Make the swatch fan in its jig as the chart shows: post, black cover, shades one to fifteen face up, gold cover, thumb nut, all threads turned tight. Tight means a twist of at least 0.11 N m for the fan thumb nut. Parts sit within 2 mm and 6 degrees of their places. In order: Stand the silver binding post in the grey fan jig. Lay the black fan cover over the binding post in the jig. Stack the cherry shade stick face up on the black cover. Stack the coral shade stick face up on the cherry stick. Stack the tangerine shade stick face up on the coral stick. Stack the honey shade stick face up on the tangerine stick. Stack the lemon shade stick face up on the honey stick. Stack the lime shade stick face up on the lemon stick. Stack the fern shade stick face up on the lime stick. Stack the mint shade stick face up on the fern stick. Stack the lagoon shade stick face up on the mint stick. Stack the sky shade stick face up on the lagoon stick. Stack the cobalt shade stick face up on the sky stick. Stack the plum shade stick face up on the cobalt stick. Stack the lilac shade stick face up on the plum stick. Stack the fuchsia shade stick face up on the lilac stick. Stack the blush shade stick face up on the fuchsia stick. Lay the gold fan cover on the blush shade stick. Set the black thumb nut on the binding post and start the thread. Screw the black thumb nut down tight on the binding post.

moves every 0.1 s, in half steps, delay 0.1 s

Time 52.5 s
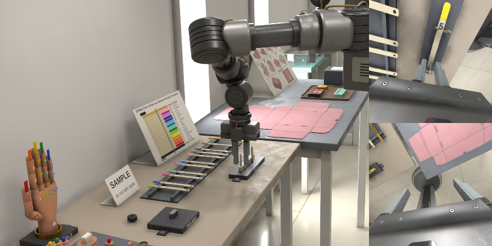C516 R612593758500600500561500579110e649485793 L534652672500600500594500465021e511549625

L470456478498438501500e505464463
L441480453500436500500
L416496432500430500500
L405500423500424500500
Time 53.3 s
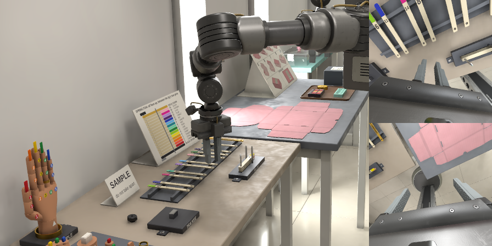C516 R612593758500600500561500579110e649484793 L506646651501600500580499560021e518548598

L419550433498428501500
L430552444499440503500
L458546465499464503500
L483538486
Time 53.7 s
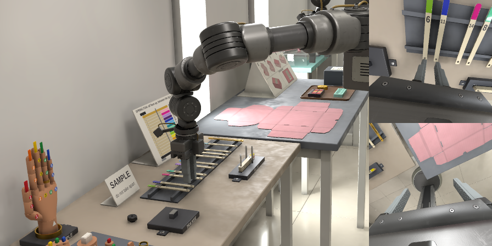C516 R612593758500600500561500579110e649484793 L491656638501600500544500590021e519554596

L498522501501498502500
hold
hold
hold
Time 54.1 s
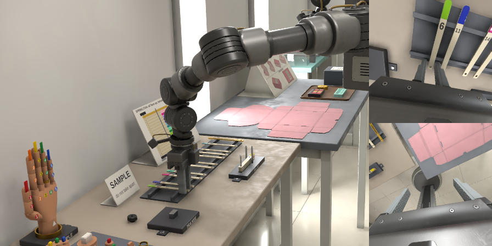C516 R612593758500600500561500579110e649484793 L490660637500600500541500591021e519555596

L500500500500502500479
hold
L501498502500500500500
hold
